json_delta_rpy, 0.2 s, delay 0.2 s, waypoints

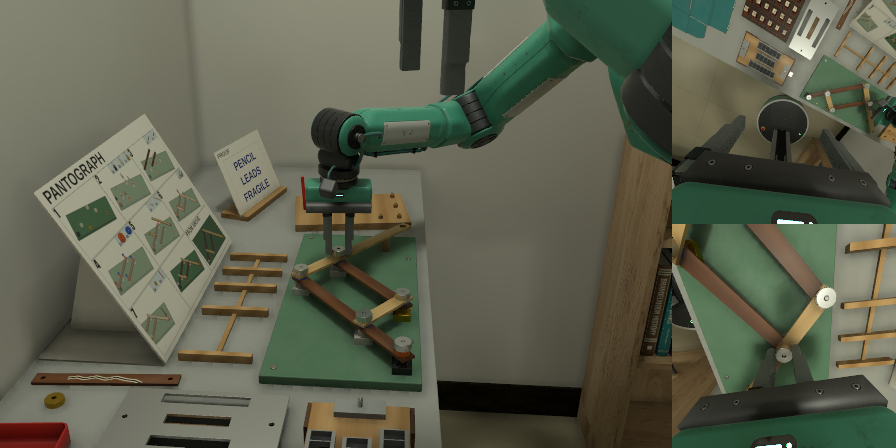R 490 -352 849, 1 -1 -100, 97 -22 1, 23. L 493 73 1237, 0 0 -100, 0 -100 0, 110. Base. Camera 723 698 1361, -20 -90 -40, -98 21 0

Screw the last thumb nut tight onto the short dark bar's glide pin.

{"right": {"position": {"x": -0.6, "y": 0.3, "z": 0.3}, "rotation": {"roll": 0.1, "pitch": -0.1, "yaw": -45.5}, "grip": 0.14}, "left": {"position": {"x": -0.4, "y": -0.3, "z": 0.1}, "rotation": {"roll": 0.0, "pitch": -0.1, "yaw": 0.0}}, "base": {"forward": -0.1, "left": 0.0, "turn_left": 0.0}}
